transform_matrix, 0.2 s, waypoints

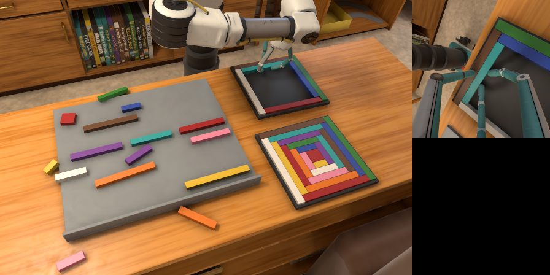R 332 122 26, -33 1 -94, 94 -3 -33, 35, tips 0 -24 199, 21 12 199, -21 13 200. Base. Camera 1135 -414 776, -58 24 -78, 33 94 4
matrix: 0.030 0.943 -0.331 0.332 1.000 -0.027 0.014 0.122 0.005 -0.331 -0.944 0.026; gripper: 0.035; thumb: 0.000 -0.024 0.199; index: 0.021 0.012 0.199; middle: -0.021 0.013 0.200
base: 0.000 0.000 0.000

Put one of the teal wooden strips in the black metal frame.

matrix: 0.030 0.943 -0.331 0.337 1.000 -0.027 0.015 0.121 0.005 -0.332 -0.943 0.042; gripper: 0.041; thumb: 0.000 -0.027 0.199; index: 0.022 0.013 0.199; middle: -0.023 0.013 0.200
